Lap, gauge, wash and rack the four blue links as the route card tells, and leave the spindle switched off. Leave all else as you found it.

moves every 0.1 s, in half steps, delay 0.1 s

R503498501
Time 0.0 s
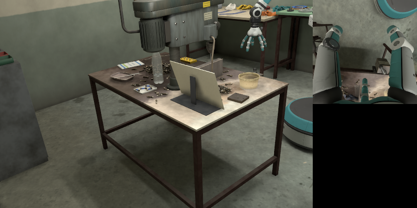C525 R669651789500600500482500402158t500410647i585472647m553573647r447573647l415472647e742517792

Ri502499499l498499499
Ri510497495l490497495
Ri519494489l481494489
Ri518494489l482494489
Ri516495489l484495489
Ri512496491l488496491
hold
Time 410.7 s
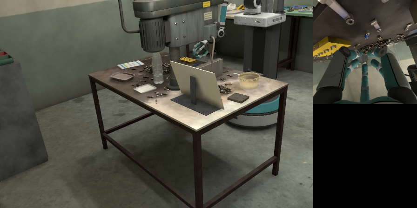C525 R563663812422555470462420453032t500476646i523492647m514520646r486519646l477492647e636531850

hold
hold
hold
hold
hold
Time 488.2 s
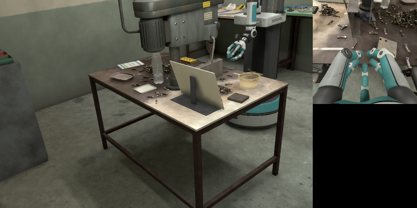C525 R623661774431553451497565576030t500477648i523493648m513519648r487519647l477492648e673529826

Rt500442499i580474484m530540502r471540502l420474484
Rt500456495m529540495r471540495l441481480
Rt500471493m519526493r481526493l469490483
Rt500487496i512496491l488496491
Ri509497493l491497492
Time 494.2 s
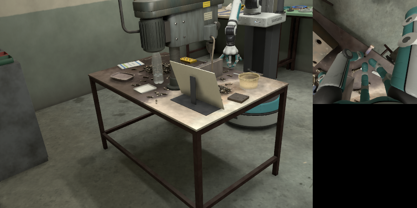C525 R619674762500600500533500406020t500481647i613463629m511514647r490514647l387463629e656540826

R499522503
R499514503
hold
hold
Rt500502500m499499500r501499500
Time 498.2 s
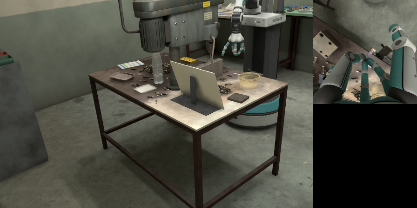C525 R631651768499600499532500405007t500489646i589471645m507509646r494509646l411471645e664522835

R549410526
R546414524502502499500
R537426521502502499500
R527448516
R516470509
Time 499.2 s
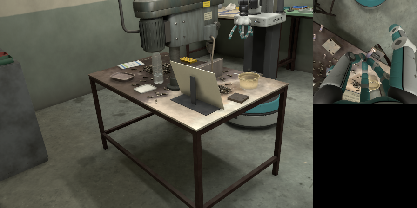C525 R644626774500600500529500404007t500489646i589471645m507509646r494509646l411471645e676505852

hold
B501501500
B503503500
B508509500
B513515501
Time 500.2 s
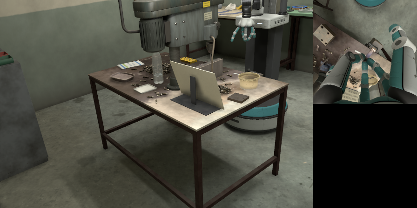C525 R644626753500600500530500405007t500489646i589471645m507509646r494509646l411471645e676505834

B538545502
B541549502
B543551503
B544552503
B545552503
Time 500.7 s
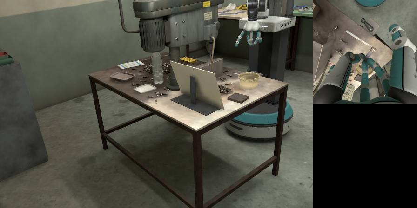C525 R643626722500600500531500405007t500489646i589471645m507509646r494509646l411471645e675505800

B545553502
R501498504 B544552502
B542550503
B540548503
B538545502
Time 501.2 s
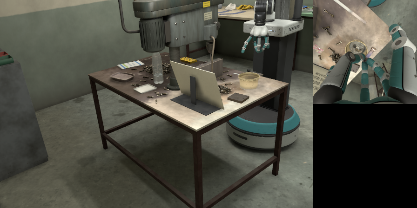C525 R643626684500600500532500405007t500489646i589471645m507509646r494509646l411471645e674505762

B535542502
B531537502
B527532502
B523527501
B518521501
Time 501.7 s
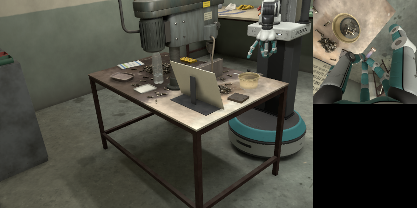C525 R644626654500600500532500405007t500489646i589471645m507509646r494509646l411471645e673505733

B513515501
B508509501
hold
hold
hold
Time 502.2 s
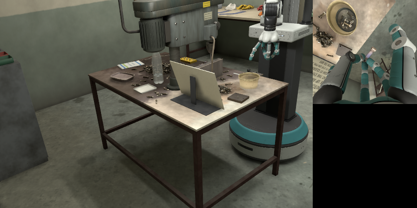C525 R644626645500600500533500406007t500489646i589471645m507509646r494509646l411471645e673505724

hold
hold
hold
hold
hold
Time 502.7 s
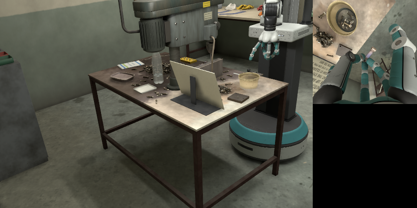C525 R644626645500600500533500406007t500489646i589471645m507509646r494509646l411471645e673505724

hold
hold
hold
hold
hold
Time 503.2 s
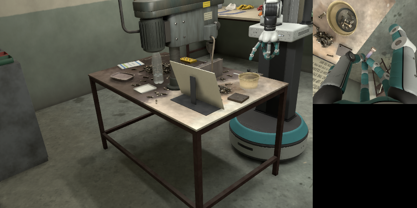C525 R644626645500600500533500406007t500489646i589471645m507509646r494509646l411471645e673505724

hold
hold
hold
hold
hold
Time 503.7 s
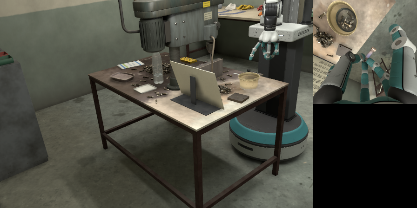C525 R644626645500600500533500406007t500489646i589471645m507509646r494509646l411471645e673505723

hold
hold
hold
hold
hold
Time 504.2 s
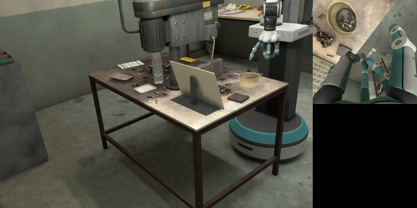C525 R644626645500600500533500406007t500489646i589471645m507509646r494509646l411471645e673505724

hold
hold
hold
hold
hold
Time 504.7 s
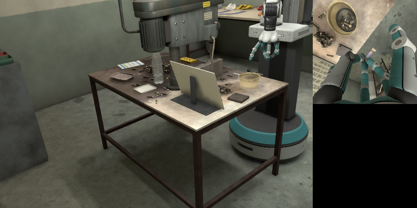C525 R644626645500600500533500406007t500489646i589471645m507509646r493509646l411471645e673505724

hold
hold
hold
hold
hold
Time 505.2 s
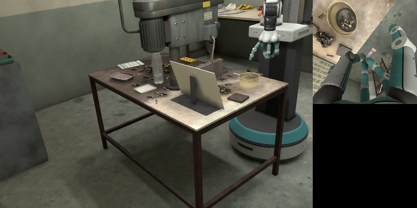C525 R644626645500600500533500406007t500489646i589471645m507509646r494509646l411471645e673505724

hold
hold
hold
hold
hold
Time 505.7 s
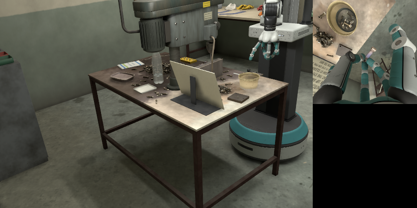C525 R644626645500600500533500406007t500489646i589471645m507509646r494509646l411471645e673505724

hold
hold
hold
R489498498
R471498491
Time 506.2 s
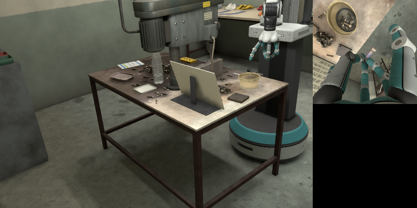C525 R643626645500600500533500406007t500489646i589471645m507509646r494509646l411471645e673505724

R447498480
R427498472
R415500468
R410500465
R407498464500502500500
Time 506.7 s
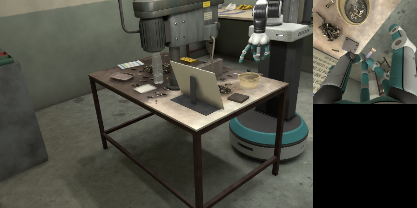C525 R628626638500600500533500406006t500489646i589471645m507509646r494509646l411471645e666511717

R407498464
R412498464
R422498469
R444498479
R466498486
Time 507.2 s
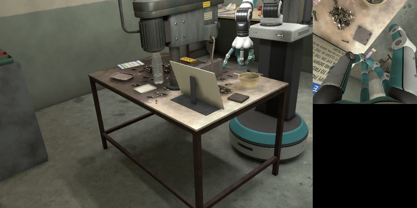C525 R603627627501600501532500405006t500489646i589471645m507509646r494509646l411471645e653526708

R484496495
hold
hold
hold
hold
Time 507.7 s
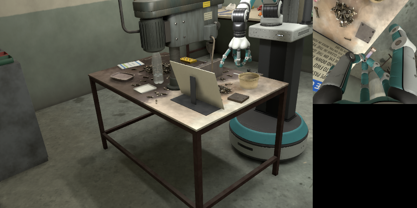C525 R599627625500600500532500405006t500489646i589471645m507509646r494509646l411471645e650529706

hold
hold
Rt500509494m495491494
R499500503
R499510503e499514498
